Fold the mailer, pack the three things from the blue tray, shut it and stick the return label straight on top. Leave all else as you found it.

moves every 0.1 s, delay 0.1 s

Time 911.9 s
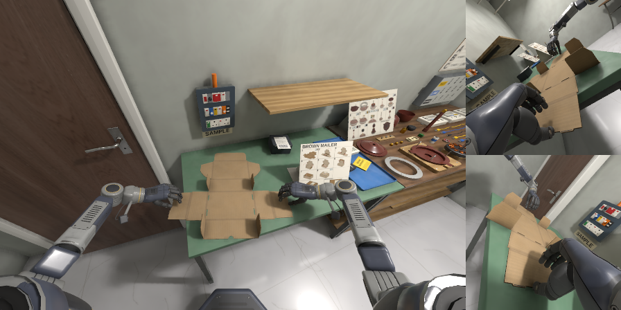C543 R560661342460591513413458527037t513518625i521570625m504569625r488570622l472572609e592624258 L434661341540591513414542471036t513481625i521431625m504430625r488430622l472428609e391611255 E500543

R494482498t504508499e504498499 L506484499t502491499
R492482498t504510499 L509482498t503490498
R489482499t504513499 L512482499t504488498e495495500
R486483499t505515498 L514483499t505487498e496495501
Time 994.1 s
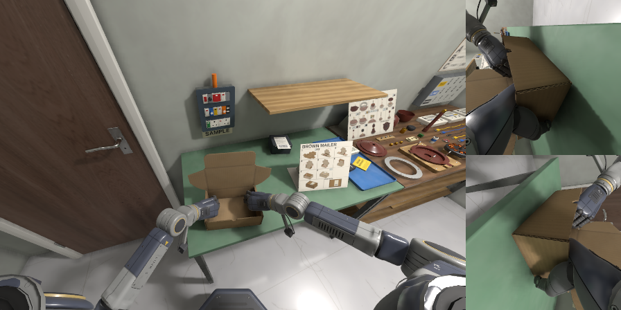C543 R525662344499572569401508490021t515529624i521564625m504565625r488565622l473568609e609603267 L472663337484571568401488488013t513467624i521440624m504440625r487441622l472438609e419633235 E500543

R505489500498500506500i500503500m500503500r500503500e511468514 L496486500505501493500t501503499i500495500m500493500r500491500l500492500e479490496
R502479499495499503500e508469515 L495475499503501491500t501503499m500495500r500493500l500494500e480490499
R497467498491498501500e505469516 L498466498500501493500t501507501i500495501m500495501r500493500l500494500e492496505
R498461498489500499500e503468516 L499461495496500497500t501507501i500495501m500496500r500496500l500496500e503502511
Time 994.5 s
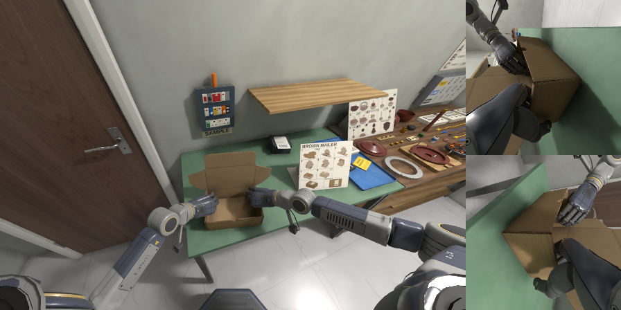C543 R526656344494576564401500490027t515526624i521568625m504568625r488568622l473570609e613592271 L471655336491572569401498488020t514469623i521435624m504434625r487433622l472431609e414630234 E500543

R499461493488506499500e504468512 L494458489495496498500t501514501i500488501m500489500r500490500l500489500
R503466487488511500500t500496500i500504500m500504500r500504500l499504500e505472504 L485458484494492496500t500520500i500481500m500486500r501485500l500482500
R514475485490514501500t500487500i500513500m500512500r500511500l500511500e510481490 L473467484493491492500t500525500i500475500m500480501r501478500l500479498
R527485486493516503500t500480500i500520500m500515501r500515501l500517500e514491475 L463479486491492488500t500521500i500480500m500482501l500483496
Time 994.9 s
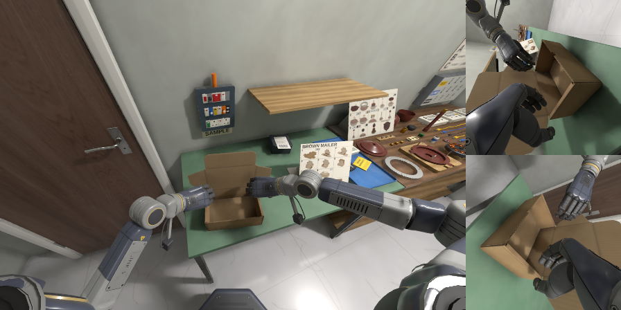C543 R528641340500587550400500500031t515524624i521570625m504570625r488571622l473573609e616578275 L467637331490578562402503481051t515486624i521419626m504422625r488421622l472415610e415631236 E500543

R538496488496517504500t500475500i499524500m500521501r500521501l500519498e518498462 L457485488490493486500m500485500r500485500e491495486
R545502489497518504500t500475499i500525499m500525500r500523500l500519495e517500455 L455486489490493486500l500496498
R548505489497518504500m500521499r500518499 L455487489490493486500
R548505489498518504500t500490499r500512499l499510495 L455487489491492485500
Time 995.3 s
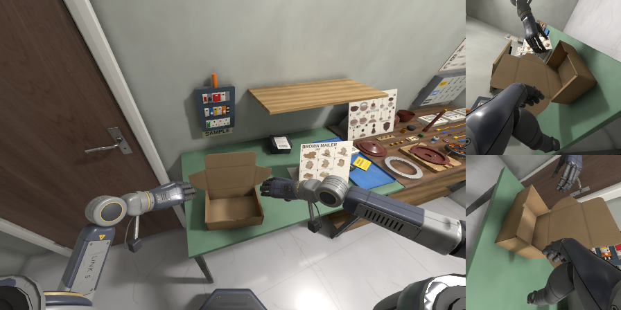C543 R545639335507590543404495527089t515495624i521601626m504597626r488596623l473596606e623575260 L449631326501587549407519469084t515503624i521404626m504404626r488403622l473405607e411629231 E500543

R548504489498517504500r500507499 L455487489491492485500e489492492
R549504490497517504500 L455487488490493486500e486491495
R549504490497518504500 L456487488490493486500e484489496
R548504490497518505500 L456487489490493486500e484487496
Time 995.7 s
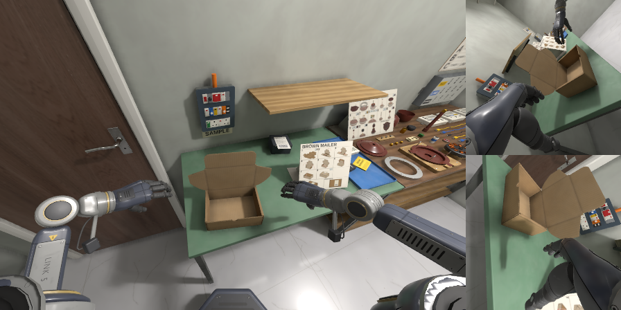C543 R567641330512592537415490552096t515489623i521605625m504605625r487606621l472603603e626575240 L430624321516591538417533456085t515503624i521404626m504404626r488402622l473405607e405625228 E500543

R549504490497517505500 L456487489490493486500e483486497
R550504490498517504500 L459487489491493487500e484487497
R549504489498518504500 L474492493495495492500
R549504489497518504500e494499476
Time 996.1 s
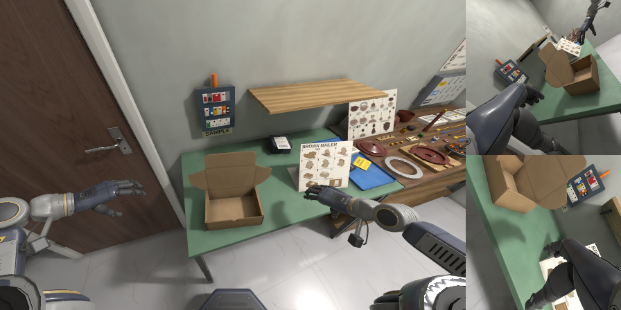C543 R589643325514594530432487573096t515489623i521605625m504605625r487606621l472604603e624575224 L412619316531591528430542443085t515503624i521404626m504404626r488402622l473405607e398619226 E500543

R549504490497518504500e495497481
R550504490497518504500e495498484
R550504490497517504500e498491489
R549504489498517504500e501482496
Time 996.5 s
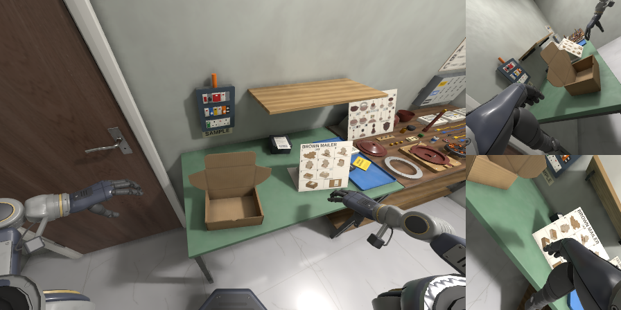C543 R610645321514596522456486589096t515489623i521605625m504605625r487606621l472604603e622575214 L412619316532591528430542442085t515503624i521404626m504404626r488402622l473405607e398618226 E500543

R549504489498518504500e502481500
R549503490497518504500e501488500
R549504490497518504500e501493501
R549504490498518504500e501497502
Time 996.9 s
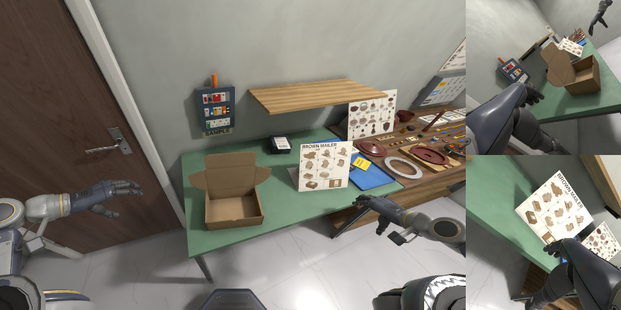C543 R632647316513598515482488598096t515489623i521605625m504605625r487606621l472604603e622569213 L412619316532591528430542442085t515503624i521404626m504404626r488402622l473405607e398619226 E500543

R549504489498517504500e502499505
R549503489498517504500
R549503489497518504500
R549504489497518505500
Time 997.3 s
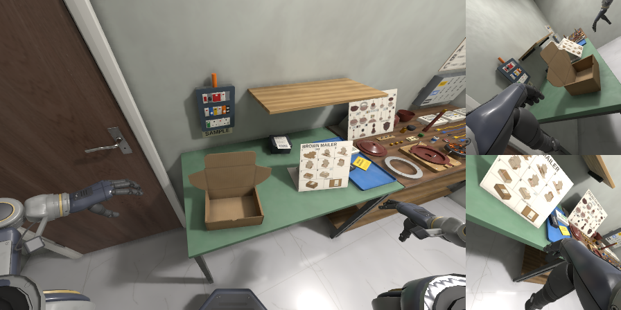C543 R653648311509599508509491599096t515489623i521605625m504605625r487606621l472604603e622568215 L412619316532591528430542442085t515503624i521404626m504404626r488402622l473405607e398618226 E500543

R550503490498517504500e504500515
R550503490498517504500e505500519
R549503489497518504500
R545504490497517503500
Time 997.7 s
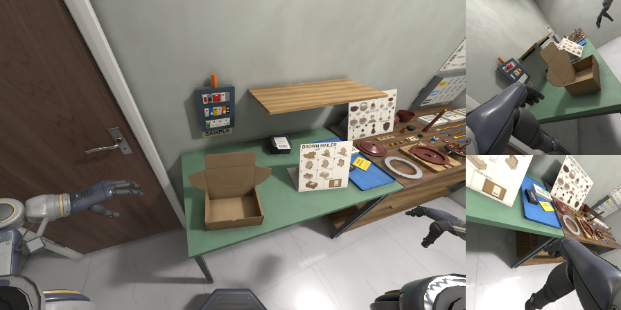C543 R675650307503600503535497593096t515489623i521605625m504605625r487606621l472604603e624569221 L412619316532591528430542442085t515503624i521404626m504404626r488402622l473405607e398618226 E500543

R528501494499510501500
R509500497500503500500
hold
hold
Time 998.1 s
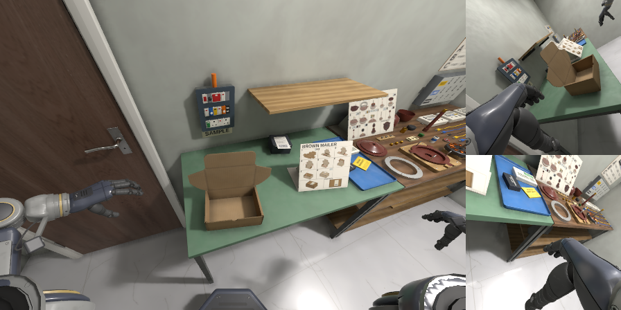C543 R685651304500600501547499588096t515489623i521605625m504605625r487606621l472604603e625572227 L412619316532591528430542442085t515503624i521404626m504404626r488402622l473405607e397618226 E500543

hold
hold
R499499500 L499500498
R498499501
hold
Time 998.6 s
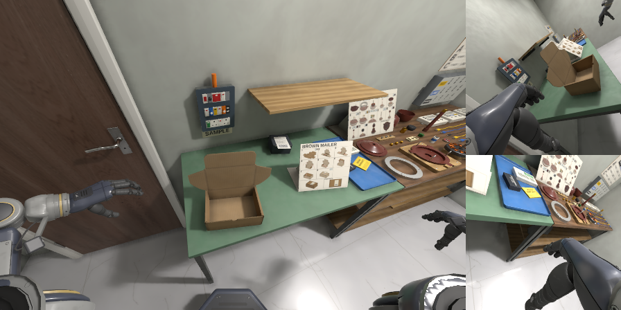C543 R685651304500600501547499588096t515489623i521605625m504605625r487606621l472604603e625572227 L412619316532591528430542442085t515503624i521404626m504404626r488402622l473405607e397618226 E500543

hold
hold
B500498502
B498493508
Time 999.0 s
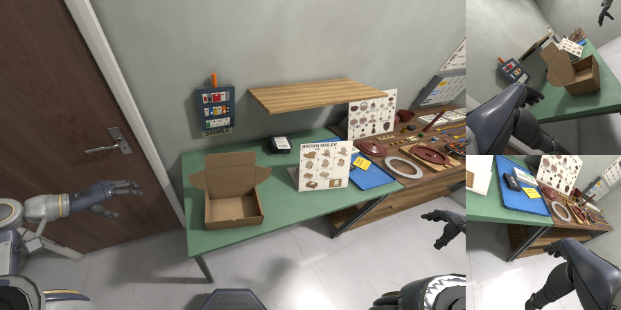C543 R685651305501600501547499588096t515489623i521605625m504605625r487606621l472604603e625572227 L412619316532591528430542442085t515503624i521404626m504404626r488402622l473405607e398618226 E500543

B497485516
B495476524
B494468531
B492461538
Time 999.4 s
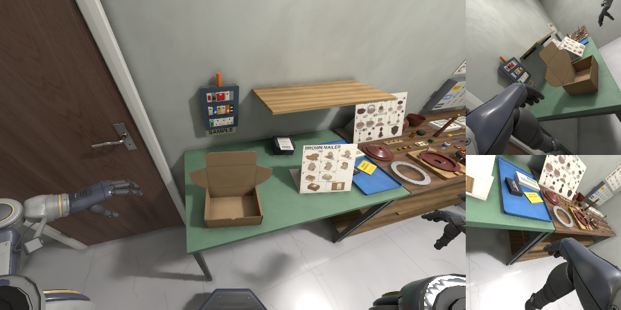C543 R685650305501600501547499588096t515489623i521605625m504605625r487606621l472604603e625572226 L412619316532591528430542442085t515503624i521404626m504404626r488402622l473405607e397618227 E500543

B492455545
B491450551
B490445556
B490440560
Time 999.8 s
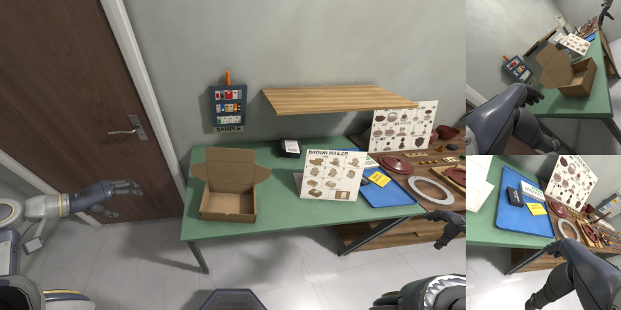C543 R685651305501600501547499588096t515489623i521605625m504605625r487606621l472604603e626572228 L412619316532591528430542442085t515503624i521404626m504404626r488402622l473405607e398618226 E500543

B490436563
B489434565
B489434566
B489434566
